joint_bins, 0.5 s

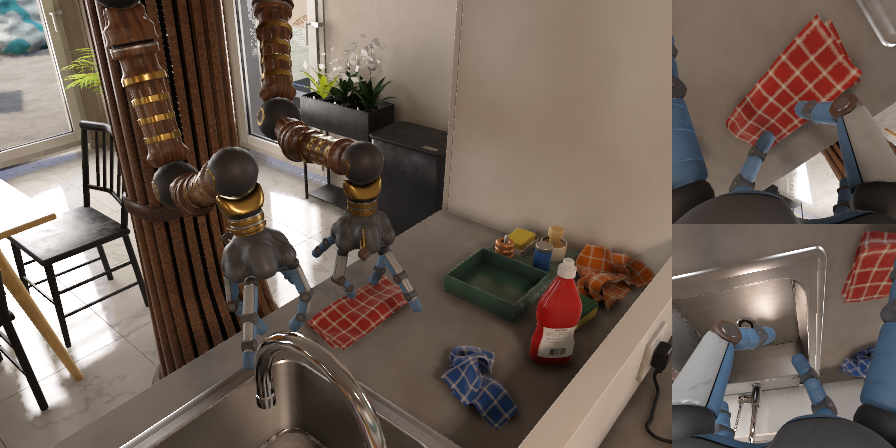R joints 9 12 12 108 2 -105 -49, 641 -420 1046, 26 -2 -96, 85 48 22, 39, tips 0 -30 179, 146 0 157, 0 29 179, -146 0 158. L joints -54 35 32 70 -18 -100 105, 641 -154 979, 0 0 -100, -15 -99 0, 48, tips 0 34 179, 146 0 157, 0 -33 179, -146 0 157. Torso joints 602. Base. Camera 1223 -991 1686, -54 69 -48, 80 60 -3

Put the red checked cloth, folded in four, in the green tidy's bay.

129 130 128 127 127 127 125 51 128 128 128 128 128 128 128 128 128 128 128 128 127 130 130 125 127 129 138 63 128 128 128 128 128 128 128 128 128 128 128 128 128 128 128 128
